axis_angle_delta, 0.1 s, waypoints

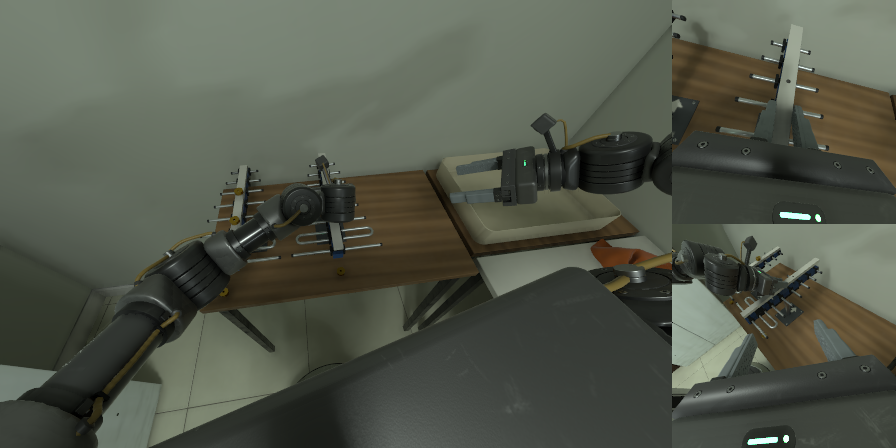R 374 -397 339, 60 60 -53, 71 -71 0, 80. L 592 -180 188, 77 -16 -62, -20 -98 0, 23. Base. Head -21 53. Camera 120 -27 683, 57 -21 -80, -35 -94 0

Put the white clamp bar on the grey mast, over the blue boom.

right position: 0.0 0.0 0.0; rotation: 0.34 0.25 -0.91 0.2
left position: 0.0 0.0 -0.9; rotation: -0.08 -0.94 -0.34 0.3; gripper: 0.0
base: 0.0 0.0 0.0
head: 0.7 0.1
